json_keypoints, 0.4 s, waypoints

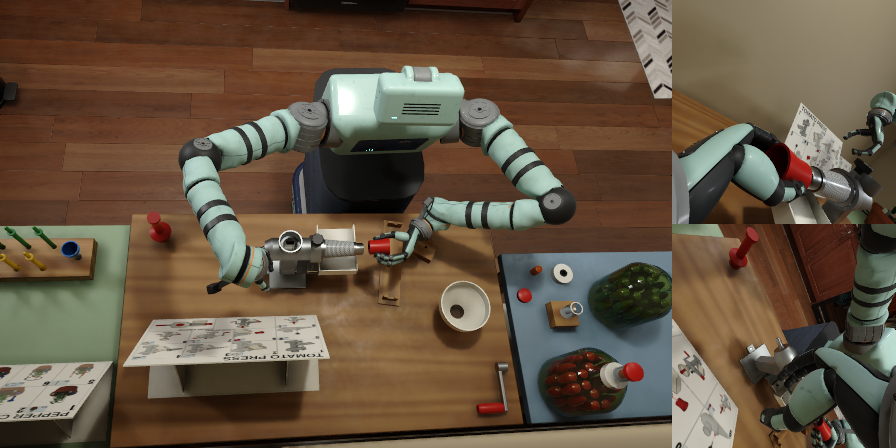R 514 -348 1022, 35 32 -88, -93 6 -35, 39, tips 12 13 104, 18 65 106, 3 65 106. L 427 -62 928, -5 -100 -2, -100 6 -1, 28, tips 12 -18 104, 18 -59 105, 3 -58 105. Base. Camera 859 -370 2173, -37 15 -92, 11 99 12
{"right": {"points": [472.0, -386.7, 1127.9, 542.0, -350.1, 1032.8, 486.7, -346.8, 1011.8], "thumb": [12.3, 13.3, 104.4], "index": [18.0, 65.0, 105.6], "middle": [3.0, 65.4, 105.7]}, "left": {"points": [433.7, 57.7, 930.9, 403.1, -60.8, 928.0, 451.2, -63.4, 928.6], "thumb": [12.3, -17.6, 104.4], "index": [17.9, -58.8, 105.3], "middle": [3.4, -57.9, 105.0]}, "base": [0.0, 0.0, 0.000]}

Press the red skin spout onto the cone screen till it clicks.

{"right": {"points": [471.9, -386.5, 1127.9, 541.8, -350.0, 1032.8, 486.7, -346.8, 1011.8], "thumb": [12.4, 13.2, 104.7], "index": [18.2, 64.4, 105.6]}, "left": {"points": [433.4, 53.3, 929.2, 410.4, -65.7, 928.6, 443.5, -67.5, 928.9], "thumb": [13.9, -40.8, 97.5], "index": [16.9, -42.7, 100.3], "middle": [4.0, -50.5, 102.0]}, "base": [0.1, -0.1, 0.000]}
